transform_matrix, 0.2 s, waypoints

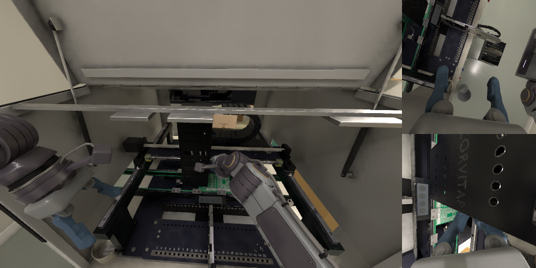R 636 -18 1142, 67 37 -65, 56 32 76, 0. L 383 197 1252, 5 -41 -91, -100 -10 -1, 72. Base. Camera 250 4 1505, 86 5 -50, 6 -100 0
right matrix: -0.486 0.562 0.669 0.636 0.874 0.320 0.366 -0.018 -0.008 0.763 -0.646 1.142; gripper: 0.000
left matrix: 0.085 -0.995 0.051 0.383 -0.905 -0.099 -0.414 0.197 0.417 -0.011 -0.909 1.252; gripper: 0.072
base: 0.000 0.000 0.000

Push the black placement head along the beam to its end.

right matrix: -0.494 0.559 0.666 0.629 0.870 0.318 0.378 -0.027 0.000 0.765 -0.643 1.143; gripper: 0.040
left matrix: 0.086 -0.995 0.051 0.383 -0.905 -0.099 -0.414 0.198 0.417 -0.011 -0.909 1.252
